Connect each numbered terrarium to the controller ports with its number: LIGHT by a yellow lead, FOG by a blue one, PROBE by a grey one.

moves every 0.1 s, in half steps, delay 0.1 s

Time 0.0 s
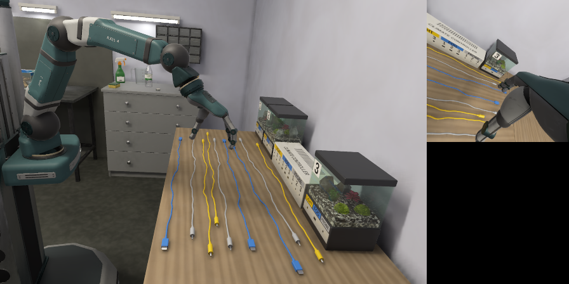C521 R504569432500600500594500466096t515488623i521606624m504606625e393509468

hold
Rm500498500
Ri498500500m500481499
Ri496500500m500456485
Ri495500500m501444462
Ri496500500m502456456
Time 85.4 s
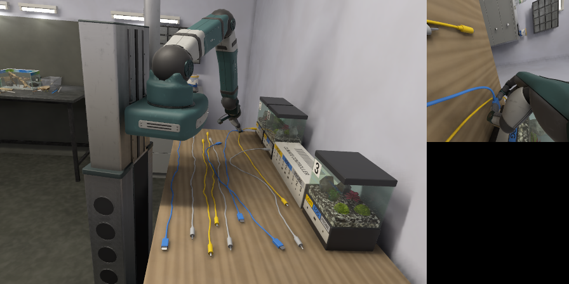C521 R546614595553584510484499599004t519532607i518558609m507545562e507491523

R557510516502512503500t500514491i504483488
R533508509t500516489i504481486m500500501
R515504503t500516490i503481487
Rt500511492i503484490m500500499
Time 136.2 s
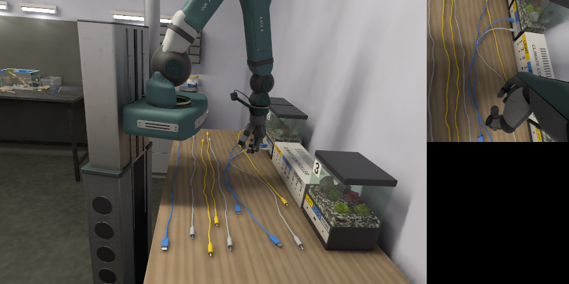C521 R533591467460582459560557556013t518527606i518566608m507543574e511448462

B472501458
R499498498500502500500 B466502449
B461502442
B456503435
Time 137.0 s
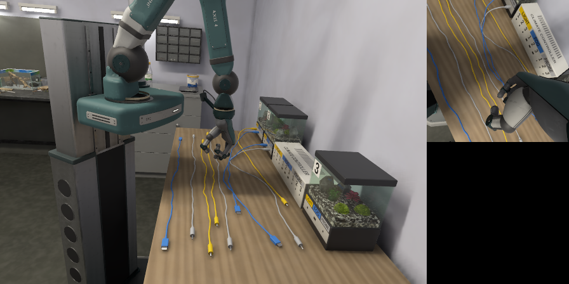C521 R501591450448582475575557532013t518527606i518566608m507543574e481448454

B446504420
B447504422
R500500500 B449504425
B453504430
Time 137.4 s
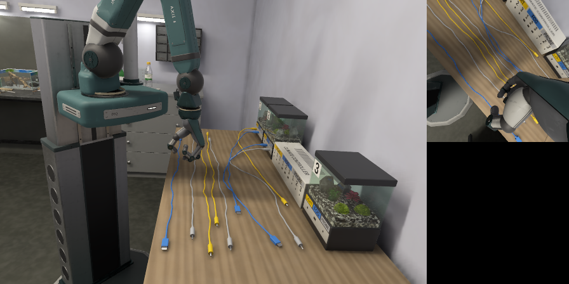C521 R477591446444582489581557513013t518527606i518566608m507543574e458448454

B456503436
B461503443
B466502451
B472502460
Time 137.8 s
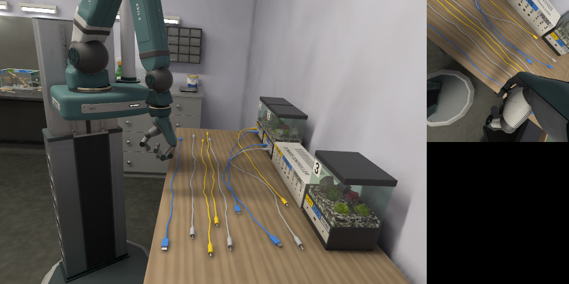C521 R457591446443582499582557497013t518527606i518566608m507543574e439448459

B479501470
R502500500 B486501480
B493501490
R502502500 B499501498
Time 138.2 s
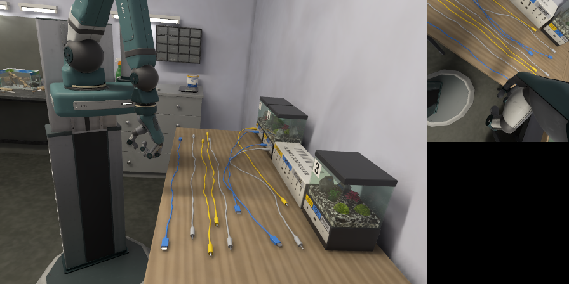C521 R449591449443582504581557491013t518527606i518566608m507543574e430448463

B501501505
B501501512
B500501520
B500501527
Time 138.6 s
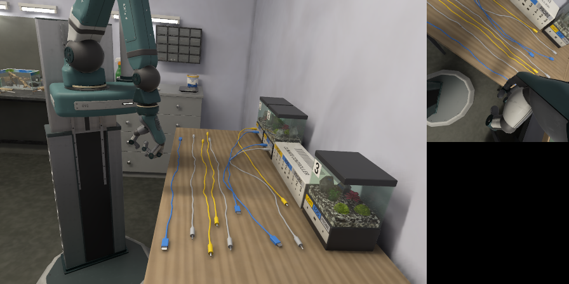C521 R450591450443582503582557493013t518527606i518566608m507543574e431449463

R500500500500498500500 B500501534
B500501541
B500501547
B499501552
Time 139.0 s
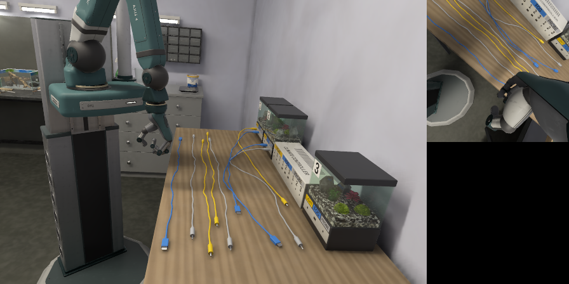C521 R455591457443582496582557502013t518527606i518566608m507543574e434449468

B499501557
B500501563
R501500503 B500501568
R502500501 B500501571
